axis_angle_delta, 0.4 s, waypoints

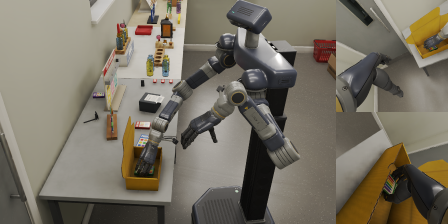R 548 154 26, 41 -7 -91, 16 99 0, 54, tips 16 12 125, 20 80 125, 4 80 125, -12 74 122, -28 76 110. L 337 426 400, 0 0 -100, -100 0 0, 96, tips 15 12 123, 21 -106 124, 4 -106 125, -13 -107 122, -28 -104 102. Base. Camera 545 1393 1172, -8 -83 -55, -100 10 -1

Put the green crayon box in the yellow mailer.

right position: 0.0 0.0 -0.7; rotation: 0.61 -0.75 0.26 0.1; gripper: 5.9; thumb: 0.0 -0.3 0.0; index: 0.0 0.3 0.0; middle: 0.0 0.3 0.0; ring: 0.0 0.4 0.0; little: 0.0 0.4 0.0
left position: 0.0 0.0 0.0; rotation: 0.69 -0.72 -0.04 0.1
base: 0.0 0.0 0.0
